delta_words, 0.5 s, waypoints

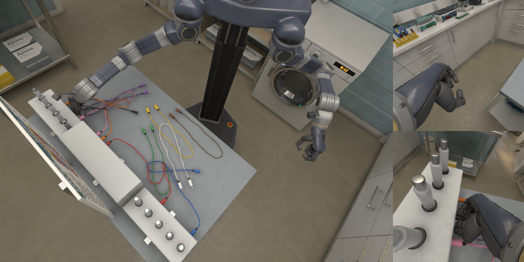R -486 936 574, -22 92 -32, -58 14 80, 1, tips 13 35 106, 18 57 108, 6 45 63, -10 43 56, -22 42 51. L 538 851 369, -39 91 -16, -38 0 92, 9, tips 17 -30 106, 18 -65 108, 7 -43 74, -10 -40 66, -21 -39 60. Base. Camera 982, 9 88 47, 100 -10 0

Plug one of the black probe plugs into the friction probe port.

R right 2 up 1 away 3 ccw 5 close 1t509520488i504480485m500500500r500500500l501499501 L left 1 open 1t500500500i500500500m500500500r500500500l500500500 B500500500
